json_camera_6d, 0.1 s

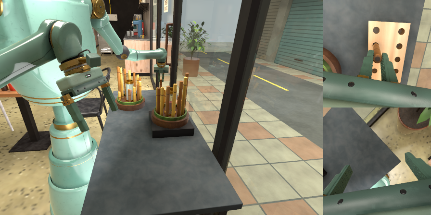R -165 22 477, 35 90 27, -38 40 -84, 110. L -4 -215 1392, -2 81 59, 100 3 -1, 16. Base. Camera 567, 3 -90 -44
{"right": {"position": [-0.165, 0.022, 0.477], "rotation": [0.859, -0.187, -0.477, -0.379, 0.396, -0.836], "gripper": 0.110}, "left": {"position": [-0.004, -0.215, 1.392], "rotation": [0.031, -0.587, 0.809, 0.999, 0.035, -0.014], "gripper": 0.016}, "base": [0.000, 0.000, 0.000]}

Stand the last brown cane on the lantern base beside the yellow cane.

{"right": {"position": [-0.165, 0.022, 0.477], "rotation": [0.859, -0.187, -0.477, -0.379, 0.396, -0.836], "gripper": 0.110}, "left": {"position": [-0.009, -0.225, 1.379], "rotation": [0.031, -0.586, 0.810, 0.999, 0.038, -0.011], "gripper": 0.000}, "base": [0.000, 0.000, 0.000]}
